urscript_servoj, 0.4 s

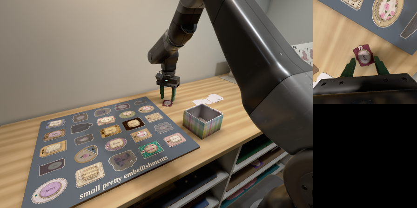R joints 5 60 59 0 61 -128, 694 -120 34, 0 0 -100, 84 55 0, 51. Torso joints 461. Base. Camera 85 276 403, 77 -41 -49, -48 -88 -1
servoj([0.0877, 1.0535, 1.0246, 0.0049, 1.0597, -2.2399])
rq_move(137)
set_torso([0.461])
set_base([0.000, 0.000, 0.0000])

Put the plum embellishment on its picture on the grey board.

servoj([0.0849, 1.0770, 1.0308, 0.0028, 1.0306, -2.5179])
set_base([0.000, 0.000, -0.0001])
